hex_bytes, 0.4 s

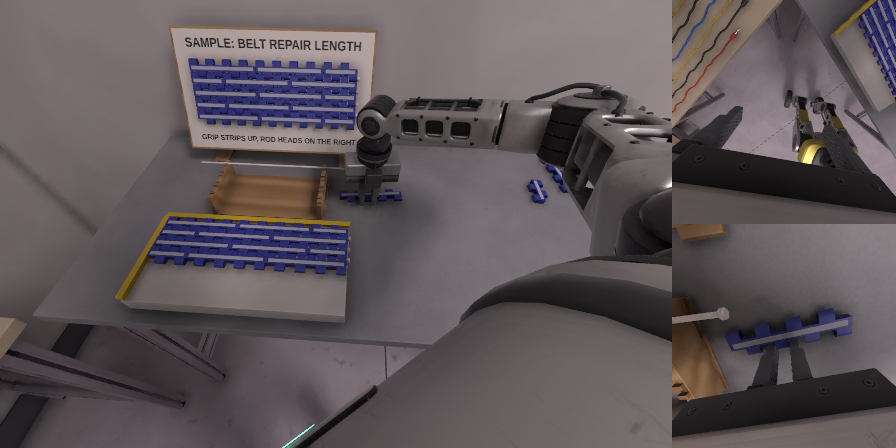R 75 471 458, 0 100 0, 100 0 3, 17. L -376 113 -38, 0 100 0, 85 0 53, 110. Base. Head -32 51. Camera 484, 0 78 63, 100 0 0

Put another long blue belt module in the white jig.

7BE78B5A2800800800FFF800800800800800800000800800800800800
